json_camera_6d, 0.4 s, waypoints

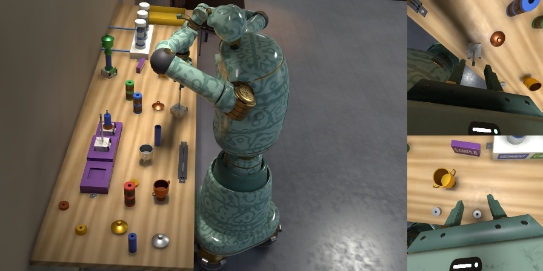R -126 -459 2344, -56 72 42, -26 -63 73, 54. L -107 -234 1985, -10 77 62, -53 -57 62, 44. Base. Camera 1259, 9 -77 -63
{"right": {"position": [-0.126, -0.459, 2.344], "rotation": [-0.788, -0.302, -0.537, -0.258, -0.629, 0.733], "gripper": 0.054}, "left": {"position": [-0.107, -0.234, 1.985], "rotation": [-0.840, 0.269, -0.471, -0.533, -0.572, 0.624], "gripper": 0.044}, "base": [0.000, 0.000, 0.000]}

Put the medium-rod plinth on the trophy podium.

{"right": {"position": [-0.126, -0.459, 2.344], "rotation": [-0.788, -0.303, -0.537, -0.258, -0.629, 0.733], "gripper": 0.054}, "left": {"position": [-0.102, -0.236, 1.988], "rotation": [-0.840, 0.281, -0.465, -0.535, -0.572, 0.622], "gripper": 0.044}, "base": [0.000, 0.000, 0.000]}
